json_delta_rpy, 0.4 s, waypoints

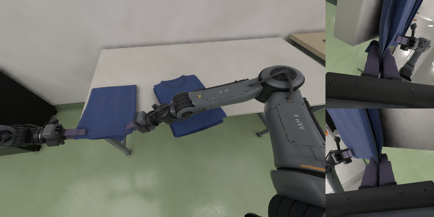R 477 38 825, 28 78 -56, -33 -47 -82, 9. L 535 250 823, -17 -92 -35, 8 -37 93, 11. Base. Head -23 57. Camera 224 -27 1316, 50 -21 -84, -39 -92 0

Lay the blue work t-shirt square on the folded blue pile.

{"right": {"position": {"x": 0.5, "y": -1.2, "z": 54.5}, "rotation": {"roll": 14.9, "pitch": 19.7, "yaw": -9.3}, "grip": 0.06}, "left": {"position": {"x": 0.8, "y": 0.8, "z": 55.1}, "rotation": {"roll": 1.5, "pitch": 25.4, "yaw": 7.5}, "grip": 0.06}, "base": {"forward": 0.0, "left": 0.1, "turn_left": 0.0}}
